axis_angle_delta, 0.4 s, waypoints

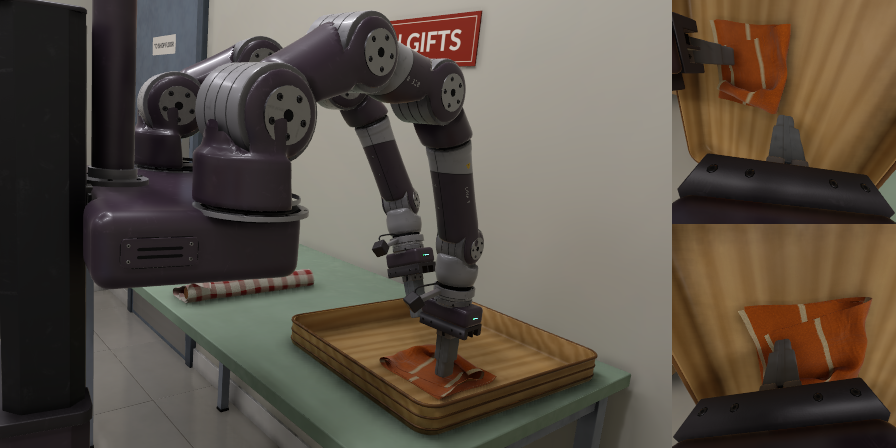R 479 -82 30, 0 0 -100, -22 98 0, 0. L 531 70 77, 4 -37 -93, -9 92 -38, 0. Base. Camera -169 -780 444, 49 85 -18, 87 -49 8

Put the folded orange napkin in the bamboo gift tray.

right position: 0.0 0.0 -0.3; rotation: -0.05 -0.96 -0.27 0.1
left position: 0.5 -6.1 -3.6; rotation: -0.99 -0.15 -0.02 4.0; gripper: 0.0
base: 0.0 0.0 0.0
